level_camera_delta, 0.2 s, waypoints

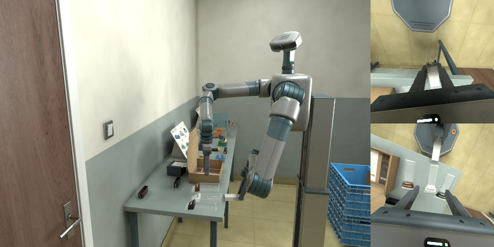R 113 583 1411, 0 100 0, -1 0 -100, 86. L 314 746 1411, -31 95 0, -1 0 -100, 35. Base. Camera 775, 0 21 98, 100 1 0

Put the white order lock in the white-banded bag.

R500500500500500500500 L481500498500501500465 B500500500
